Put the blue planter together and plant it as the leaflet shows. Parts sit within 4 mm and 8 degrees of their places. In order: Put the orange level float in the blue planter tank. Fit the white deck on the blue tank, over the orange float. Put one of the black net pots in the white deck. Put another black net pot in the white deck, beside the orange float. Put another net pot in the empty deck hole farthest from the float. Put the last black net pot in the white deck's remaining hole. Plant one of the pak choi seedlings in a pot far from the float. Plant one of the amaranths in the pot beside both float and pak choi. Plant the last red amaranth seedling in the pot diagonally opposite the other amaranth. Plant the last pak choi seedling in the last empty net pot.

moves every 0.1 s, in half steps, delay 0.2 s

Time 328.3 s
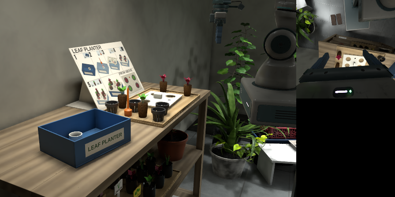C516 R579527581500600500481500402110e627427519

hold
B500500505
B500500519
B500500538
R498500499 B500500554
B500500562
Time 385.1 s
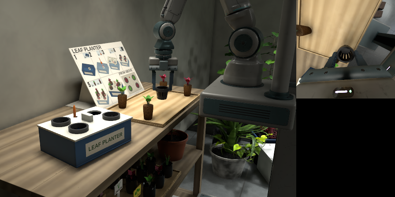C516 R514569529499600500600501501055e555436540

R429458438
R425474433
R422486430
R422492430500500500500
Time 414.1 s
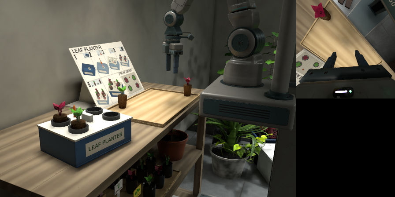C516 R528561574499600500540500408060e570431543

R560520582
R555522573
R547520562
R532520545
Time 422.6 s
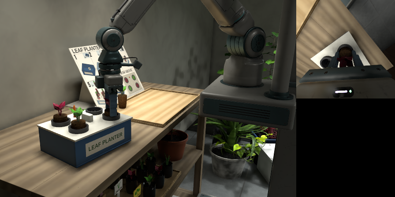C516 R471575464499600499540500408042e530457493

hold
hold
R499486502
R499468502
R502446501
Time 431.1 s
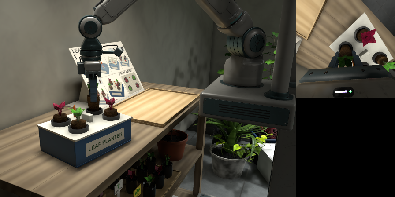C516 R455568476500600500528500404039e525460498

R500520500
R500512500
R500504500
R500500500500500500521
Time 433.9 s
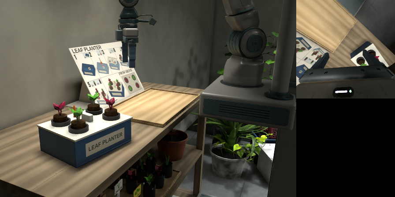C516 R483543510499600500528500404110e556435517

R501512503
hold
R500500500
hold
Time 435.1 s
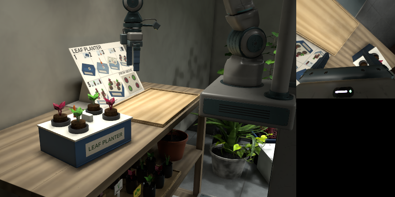C516 R485547513499600500527500404110e556434517

done
